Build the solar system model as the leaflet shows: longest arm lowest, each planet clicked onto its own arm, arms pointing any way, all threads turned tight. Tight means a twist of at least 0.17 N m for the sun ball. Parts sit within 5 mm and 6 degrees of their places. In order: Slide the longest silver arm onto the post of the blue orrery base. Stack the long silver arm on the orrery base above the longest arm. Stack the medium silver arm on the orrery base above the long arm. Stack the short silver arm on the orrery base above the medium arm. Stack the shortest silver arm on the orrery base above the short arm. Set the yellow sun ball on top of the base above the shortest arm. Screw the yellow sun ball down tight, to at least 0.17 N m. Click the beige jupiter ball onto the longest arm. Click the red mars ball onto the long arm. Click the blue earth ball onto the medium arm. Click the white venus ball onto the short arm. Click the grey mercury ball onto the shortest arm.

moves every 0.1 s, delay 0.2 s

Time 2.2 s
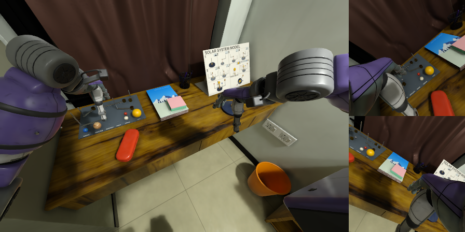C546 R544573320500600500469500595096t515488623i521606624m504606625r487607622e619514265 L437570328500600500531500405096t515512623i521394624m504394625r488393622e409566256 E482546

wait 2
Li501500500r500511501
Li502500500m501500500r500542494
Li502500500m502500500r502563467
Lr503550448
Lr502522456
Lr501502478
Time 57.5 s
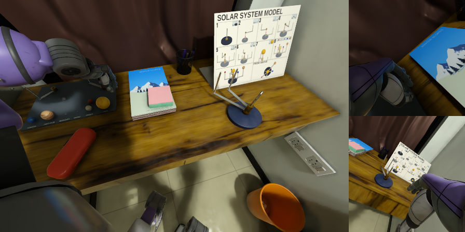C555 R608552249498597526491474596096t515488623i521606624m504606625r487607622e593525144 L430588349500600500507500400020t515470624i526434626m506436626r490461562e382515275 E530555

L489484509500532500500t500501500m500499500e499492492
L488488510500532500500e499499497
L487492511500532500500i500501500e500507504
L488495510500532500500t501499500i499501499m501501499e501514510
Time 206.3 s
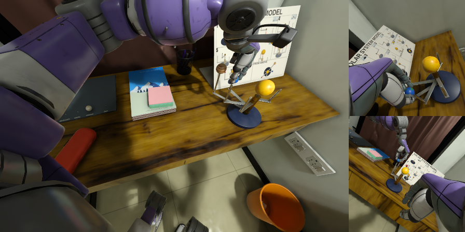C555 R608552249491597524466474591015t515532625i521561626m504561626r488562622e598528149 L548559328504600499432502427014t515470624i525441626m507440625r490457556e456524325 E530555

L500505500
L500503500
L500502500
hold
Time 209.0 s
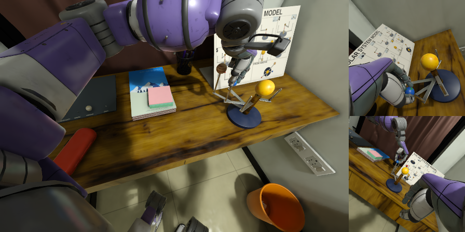C555 R608552249491597524466474591015t515532625i521561626m504561626r488562622e598528149 L548562328504600499432502427015t515470625i525440626m506440626r490457556e456526325 E530555

Lt500502500i500498500m500498500
Lt500505500i500493500m500494500r500501502
Lt500509499i500487499m500490499r500501505
Lt500506499i499490499r500503506
Lt500502500i499496500r500502507
Lm500499500
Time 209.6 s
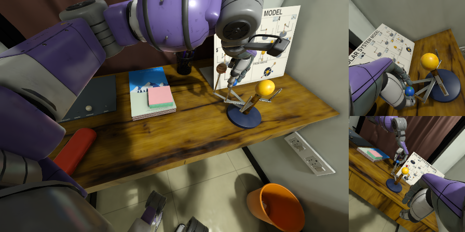C555 R608552249491597524466474591015t515532625i521561626m504561626r488562622e598528149 L548562328504600499432502427029t515476625i525432626m506433625r490458558e456526325 E530555

Lr500500503
L500498500r500500502
L500491500
L496484501
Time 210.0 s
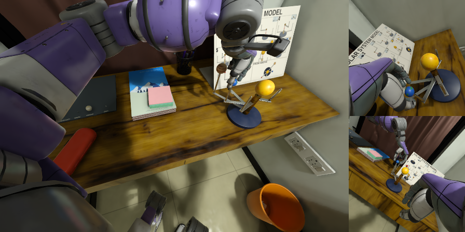C555 R608552249491597524466474591015t515532625i521561626m504561626r488562622e598528149 L548562328504600499432502427035t515479625i524428626m506428625r490460565e456526325 E530555

L480485505e480490500
L462491510t500499500i500501500
L450496513
L445499513
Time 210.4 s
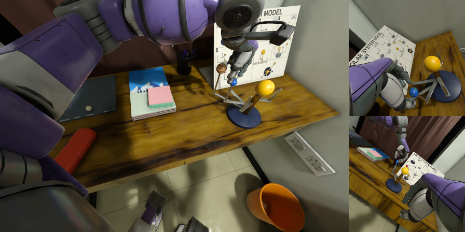C555 R608552249491597524466474591015t515532625i521561626m504561626r488562622e598528149 L545557329504600499432502427035t515478625i524428626m506428625r490460566e453523325 E530555

L444500511500500501500
L444500510e445499482
L445500509e444497477
L445500508
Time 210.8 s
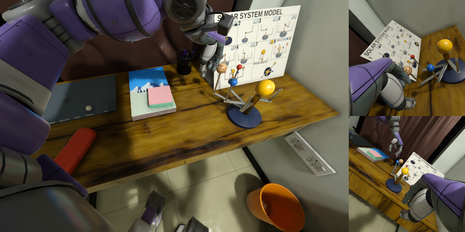C555 R608552249491597524466474590015t515532625i521561626m504561626r488562622e598528149 L523556334504600500432502427034t515478625i524429626m506428625r490460566e431524321 E530555

L443500506
L443501505
L445500503500500501500
L444500502
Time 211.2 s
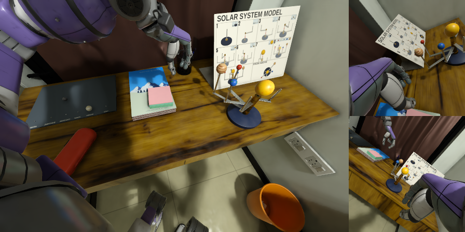C555 R608553249491597524466474590015t515532625i521561626m504561626r488562622e598528149 L500556337503600500432502427034t515477625i524429626m506428625r490460566e408524310 E530555

L444500501
L443500500499500501500
L443500498e472499453
L443501497500500501500e476500451
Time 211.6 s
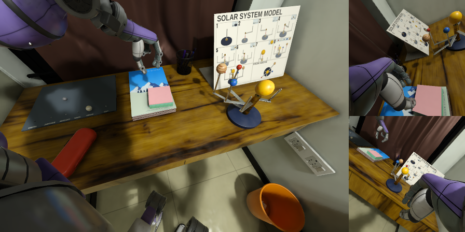C555 R608553249491597524466474590015t515532625i521561626m504561626r488562622e598528149 L477556338503600500432502427034t515477625i524429626m506428625r490460566e390523292 E530555

L444502495
L443503494
L444505493
L445508492500500501500e492504458
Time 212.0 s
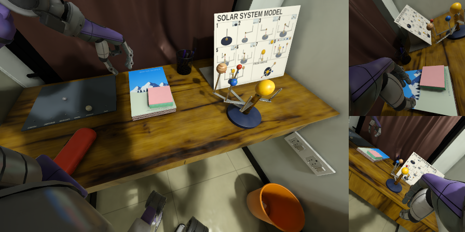C555 R608552249491597524466474590015t515532625i521561626m504561626r488562622e598528149 L453556336502600500432501427034t515477625i524429626m506428625r490460566e380522271 E530555

L447511491e495507462
L448515490
L451522490
L455530490500500502500
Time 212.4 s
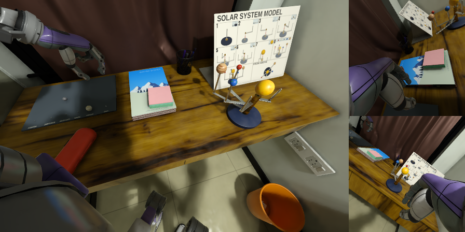C555 R608552249491597524466474591015t515532625i521561626m504561626r488562622e598528149 L430559333502600500432501427034t515477625i524429626m506428625r490460566e376523253 E530555

L464540491
L476545493e501511487
L488541497e501512496
L495532499
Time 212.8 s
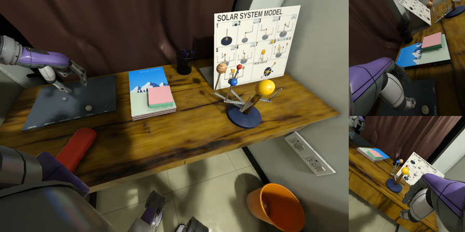C555 R608552249491597524466474591015t515532625i521561626m504561626r488562622e598528149 L411571329500600500432501427034t515477625i524429626m506428625r490460566e376525241 E530555

L499518500
hold
hold
hold
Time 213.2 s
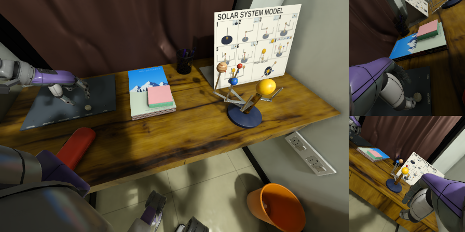C555 R608551249491597524466474591015t515532625i521561626m504561626r488562622e598528149 L408584328500600500432500427034t515477625i524429626m506428625r490460566e376528240 E530555

L501506500
L501514500
L501521500
L500523500
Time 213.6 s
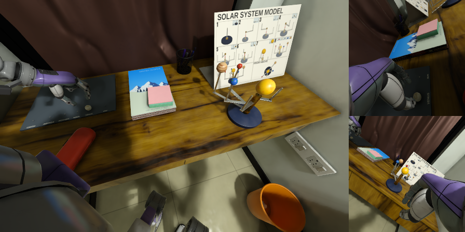C555 R608551249491597524466474591015t515532625i521561626m504561626r488562622e598528149 L408585328500600500432500427034t515477625i524429626m506428625r490460566e376528240 E530555

L500519500
L500513500
hold
L500502500
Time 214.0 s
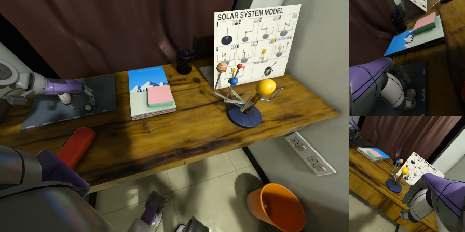C555 R608551249491597524466474591015t515532625i521561626m504561626r488562622e598528149 L408593328500600500432500427034t515477625i524429626m506428625r490460566e376529241 E530555

hold
Lt500495500i500506500m500504501
hold
Lt500495500i500507500m500505500
Lt499495500i500507500m500506500
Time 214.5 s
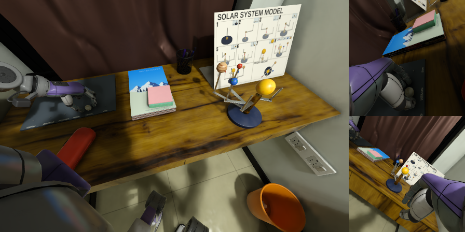C555 R608551249491597524466474591015t515532625i521561626m504561626r488562622e598528149 L408595328500600500432500427032t515476625i524430626m506429625r490460566e376529242 E530555

Lt499495500i500507500m500506500
Lt500496500i500507500m500506500
Lt500500499i500502500m500506500
Lt501497499i499503499m500502499
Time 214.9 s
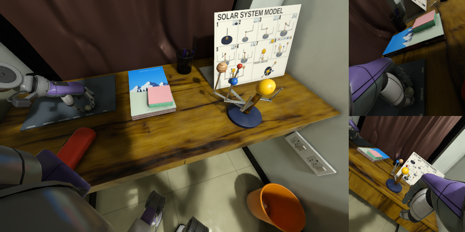C555 R608551249491597524466474591015t515532625i521561626m504561626r488562622e598528149 L408595328500600500432500427017t515470625i524439626m506436626r490460566e376529242 E530555

Lt501491498i499505498m500503498r500500499
Lt501487497i499507498m500504498r500500497
Lm500504498
Li498507498m500505498r500500497
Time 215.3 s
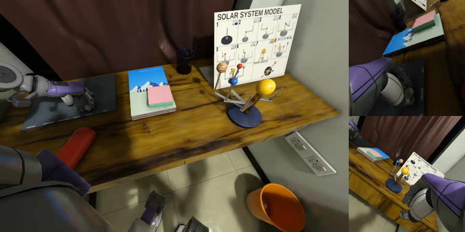C555 R608551249491597524466474591015t515532625i521561626m504561626r488562622e598528149 L408595328500600500432500427015t515470624i524441626m506439626r490460566e376529242 E530555

Lr500500497
hold
Lm499505498r500500497
L500494500
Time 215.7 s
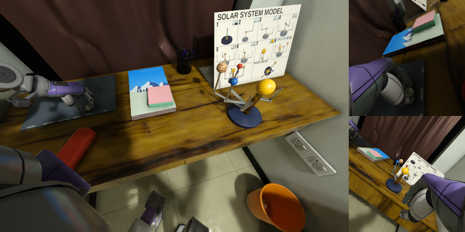C555 R608551249491597524466474591015t515532625i521561626m504561626r488562622e598528149 L408595328500600500432500427014t515469624i524442626m507439625r490460562e376529242 E530555

L500483500t501488497r500499497
L503468501e500496497
L508454503r500499498e500495500
L516448507500499500500r500499498
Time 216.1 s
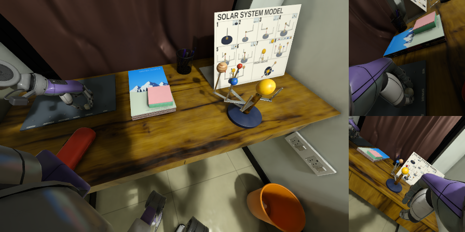C555 R608551249491597524466474591015t515532625i521561626m504561626r488562622e598528149 L408592328500600500432500427014t514469624i524442626m506439625r490459559e376528241 E530555

L525451509t502487496i499507497
L535455512500498500500t502486496i499508497m500506497r500499499
L542462514t502485496m500507497
L548468514500499499500t502487496i498506498m500506497r500499500e502493536
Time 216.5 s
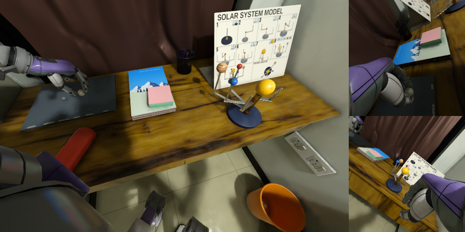C555 R608552249491597524466474591015t515532625i521561626m504561626r488562622e598528149 L414573330500600500433500426013t514469624i524442626m506439625r490458556e376525243 E530555

L551473514500499499500t502489497e504497541
L552478513500498500500t502487496e506498543
L554482511500498500500t501489497i499506498m500505498e511499548
L556485509500498500500
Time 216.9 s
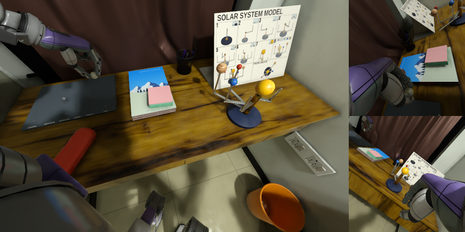C555 R608552249491597524466474591015t515532625i521561626m504561626r488562622e598528149 L433559336500600500434500425013t514468624i524442626m506439625r490457556e377522257 E530555

L556488507500498499500
L557490504500498499500t502488497m500506498
L559492502500498500500t502489497m500505498
L559493500500498500500
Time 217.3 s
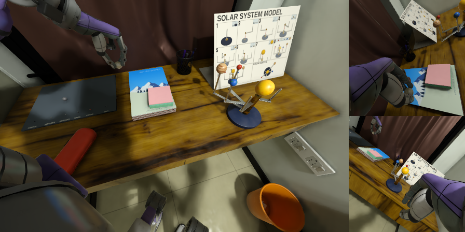C555 R608552249491597524466474591015t515532625i521561626m504561626r488562622e598528149 L456553340500600500437500423013t514468624i524442626m506438625r490457556e382522278 E530555

L559495498500498500500t502488497m500506498
L557496495t502487496
L557498492500498499500i498507498m500507497
L558499490500498499500t502486496e550498537
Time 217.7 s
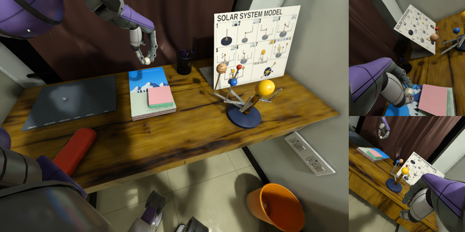C555 R608552249491597524466474591015t515532625i521561626m504561626r488562622e598528149 L481550340500600500439499421013t514468624i524442626m506438625r490457556e396522300 E530555

L558499488501498500500t502488497i498507498e552494533
L556499486501498500500t502489497i499506498m499506498
L556500483t502487496i499507497
L556500480500498499500
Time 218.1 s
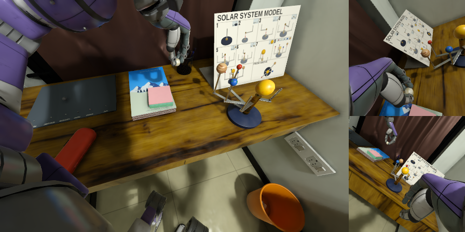C555 R608552249491597524466474591015t515532625i521561626m504561626r488562622e598528149 L504549337500600500441500419013t514468624i524442626m507439625r490457556e417521315 E530555

L555500479t502486496m500507497
L555500476500498500500t502488496i498506498m500506497e559492509
L553500474t502490497i498505498
L552500472500498500500t502489497i498506498
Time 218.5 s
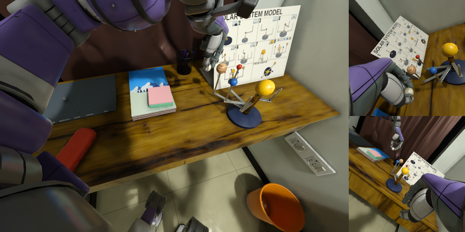C555 R608552249491597524466474591015t515532625i521561626m504561626r488562622e598528149 L528549329500600500443500418012t514468624i525443625m506439626r490457556e442520324 E530555

L551501471t502487496
L542505475t501488497m500505498
L530511481501499499500t501487496
L518511489t501486496i498508498m500506498e518500495
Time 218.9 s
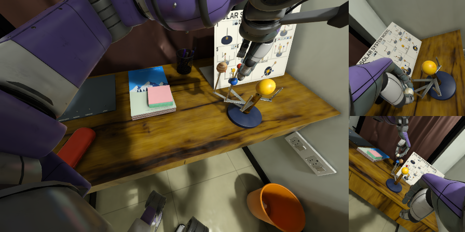C555 R608551249491597524466474591015t515532625i521561626m504561626r488562622e598528149 L549548318500600500445499416013t515469624i524442625m506439625r490457556e467517324 E530555

L507507495500500500500t501489497i499506498m500505498e506499498
hold
hold
hold
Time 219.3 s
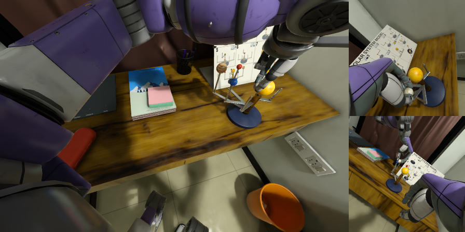C555 R608552249491597524466474591015t515532625i521561626m504561626r488562622e598528149 L558552312500600500446500416013t514468624i524442626m506439625r490457556e476517321 E530555

L499505500501500499500
L498510499501500498500
L498514499501500497500
L499513500
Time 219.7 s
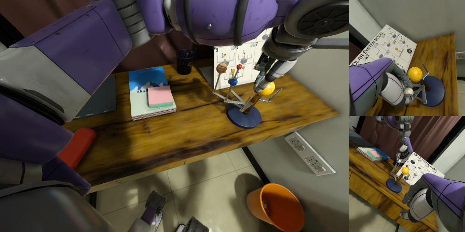C555 R608552249491597524466474591015t515532625i521561626m504561626r488562622e598528149 L558553312500600501446501416013t514468624i525443626m506439625r490457556e476518322 E530555

L500511500
L500507500
L500505500
L500505500
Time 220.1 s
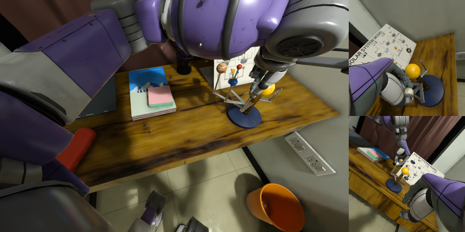C555 R608552249491597524466474591015t515532625i521561626m504561626r488562622e598528149 L558559312503600501446503416013t514468624i525443625m506439625r490457556e475522322 E530555

hold
hold
Lt503488497i498506498m500506498
Lt503486496i498507498m500507497
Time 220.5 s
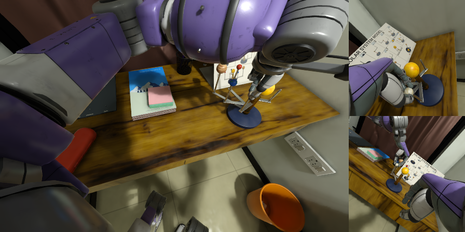C555 R608552249491597524466474591015t515532625i521561626m504561626r488562622e598528149 L558560312503600502446503416013t514468624i525443625m506439625r490457556e474523322 E530555

L500500500t503485495
L500495500i498508497
L500488500
L500483500t501490497i498506498m500505498
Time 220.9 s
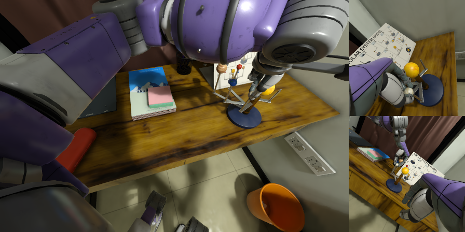C555 R608552249491597524466474591015t515532625i521561626m504561626r488562622e598528149 L558560312503600502446503416012t515468624i524442626m506439625r490457556e474523322 E530555

L500483500
L500489500
hold
hold
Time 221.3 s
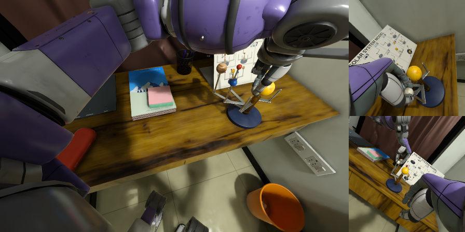C555 R608552249491597524466474591015t515532625i521561626m504561626r488562622e598528149 L558554312503600501446503416013t515468624i524442626m506439625r490457556e475520322 E530555

hold
L500505499
L499510499
L499513499
L500513500e500504500
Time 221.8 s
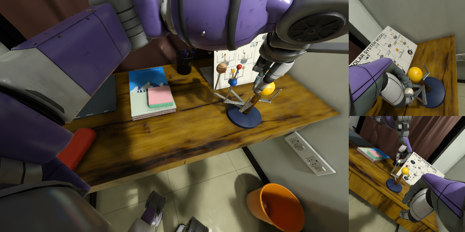C555 R608552249491597524466474591015t515532625i521561626m504561626r488562622e598528149 L558554312503600502446503416013t515468624i524442626m506439625r490457556e475520322 E530555

L500511500
L500507500
L500505500
L500505500
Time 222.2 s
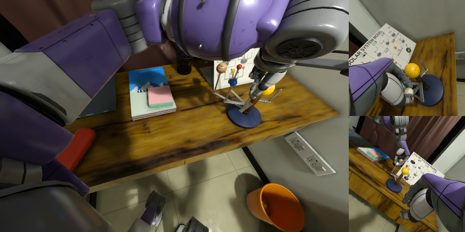C555 R608552249491597524466474591015t515532625i521561626m504561626r488562622e598528149 L558559312503600502446503416013t515468624i524442626m506439625r490457556e475522322 E530555

hold
Lt501487497i499507498m500506498
Lt501485496
hold
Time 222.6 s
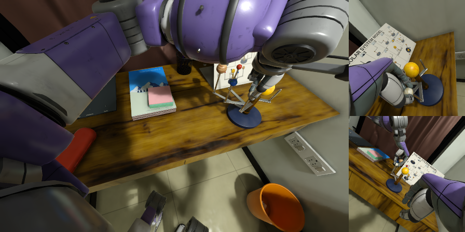C555 R608552249491597524466474591015t515532625i521561626m504561626r488562622e598528149 L558560312503600502446503416013t514469624i524442626m506439625r490457556e474523322 E530555

L500502500m500506498
L500497500
L500490500i498507497
L500484500t502487496i498506497
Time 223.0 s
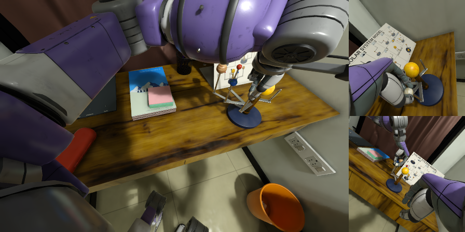C555 R608552249491597524466474591015t515532625i521561626m504561626r488562622e598528149 L558560312503600502446503416013t514469624i524443626m506439625r490457556e474523322 E530555

L501482500t502490497i499505498m500505498
L501489500
hold
hold
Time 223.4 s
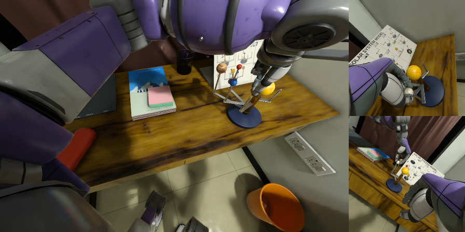C555 R608552249491597524466474591015t515532625i521561626m504561626r488562622e598528149 L558555312503600501446503416013t514468624i524442625m506439625r490457556e475520322 E530555

L499505500
L499510500501500500500
L500512501
L500512500
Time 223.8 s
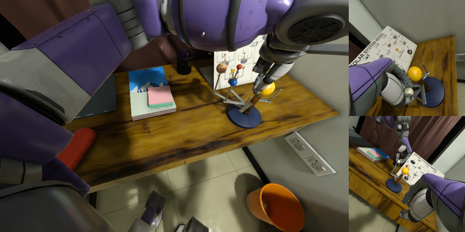C555 R608552249491597524466474591015t515532625i521561626m504561626r488562622e598528149 L558554312503600501446503416013t514468624i524442626m506439625r490457556e475520322 E530555

L500510500
L500507500e499499500
L500505500e499498500
L500505500e500501500
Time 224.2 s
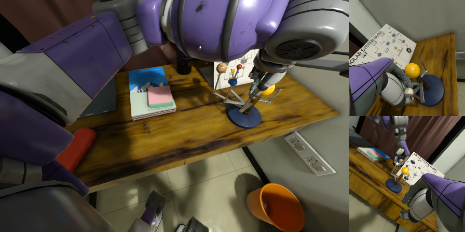C555 R608552249491597524466474591015t515532625i521561626m504561626r488562622e598528149 L558559312503600502446504416013t514468624i524442626m506439625r490457556e475523322 E530555

hold
Lt501487496i498507498m500506497
Lt502486496m500507497
Lt502485496
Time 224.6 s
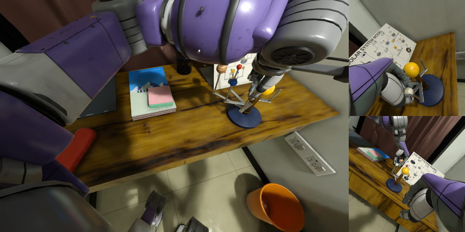C555 R608552249491597524466474591015t515532625i521561626m504561626r488562622e598528149 L558560312503600503446504416013t514468624i524442626m506439625r490457556e474522322 E530555

L500502500i498508497
L500496500
L499490499m500508497
L499485499t502487496m500507497
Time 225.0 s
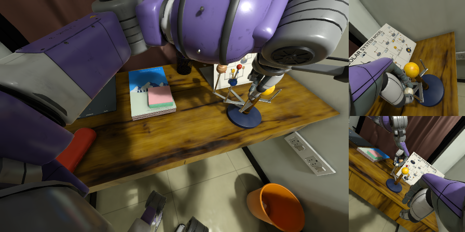C555 R608552249491597524466474591015t515532625i521561626m504561626r488562622e598528149 L558560312503600503446504416012t514468624i524442626m506438625r490457556e474522322 E530555

L500485500t501490497i499506498m500506498
L501491500
L500496500
Li498505498
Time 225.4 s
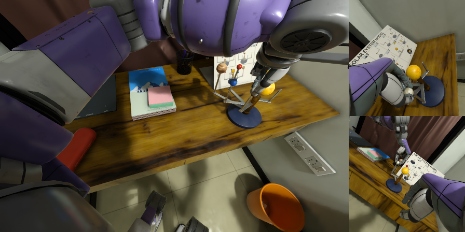C555 R608552249491597524466474591015t515532625i521561626m504561626r488562622e598528149 L558555312503600502446504416013t514468624i524443626m506438625r490457556e475520322 E530555

hold
L500501501
L501504501
L501508501
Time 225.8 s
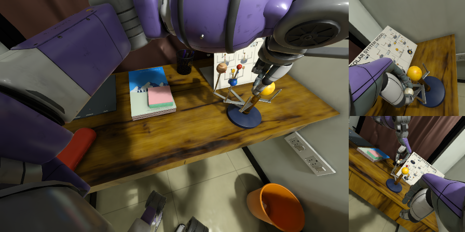C555 R608552249491597524466474591015t515532625i521561626m504561626r488562622e598528149 L558554312503600502446504416013t514469624i524442625m506438625r490457556e475520322 E530555

L501511501
L500511500
L500509500
L500506500
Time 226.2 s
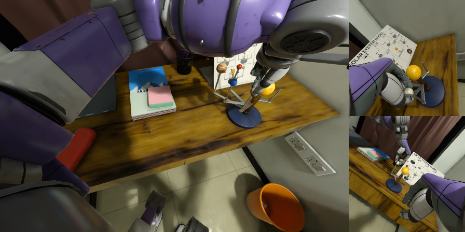C555 R608552249491597524466474591015t515532625i521561626m504561626r488562622e598528149 L558557312503600502446504416013t514469624i524442625m506438625r490457556e475521322 E530555

L500505500
L500505500
hold
hold
